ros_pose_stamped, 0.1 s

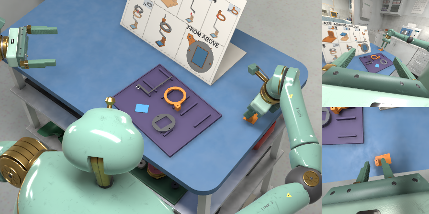R 634 -145 62, 5 38 -92, 99 -12 0, 33. L 433 401 252, 56 -83 -7, -83 -56 -3, 110. Base. Camera -300 -412 1363, 50 32 -80, 50 -87 -3
right_pose: {position: {x: 0.6338, y: -0.1449, z: 0.0621}, orientation: {x: -0.734, y: -0.651, z: -0.145, w: 0.129}}
right_gripper: {position: 0.0333}
left_pose: {position: {x: 0.4326, y: 0.4007, z: 0.2515}, orientation: {x: 0.641, y: -0.352, z: 0.607, w: 0.310}}
left_gripper: {position: 0.1100}
base: {forward: 0.0000, left: 0.0000, turn_left: 0.000}

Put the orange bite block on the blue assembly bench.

right_pose: {position: {x: 0.6354, y: -0.1436, z: 0.0470}, orientation: {x: -0.728, y: -0.658, z: -0.143, w: 0.130}}
right_gripper: {position: 0.0292}
left_pose: {position: {x: 0.4323, y: 0.4005, z: 0.2516}, orientation: {x: 0.641, y: -0.352, z: 0.607, w: 0.310}}
